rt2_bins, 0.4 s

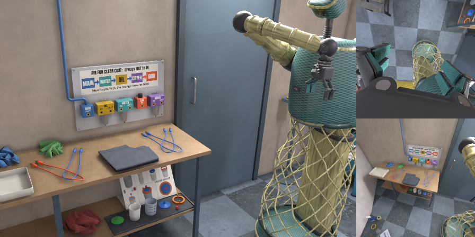R 320 301 1316, 0 0 -100, 0 -100 0, 112. Base. Camera 1479 1505 1774, -32 -87 -36, -94 33 3

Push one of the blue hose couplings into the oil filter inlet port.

0 128 128 128 128 128 128 0 211 131 145
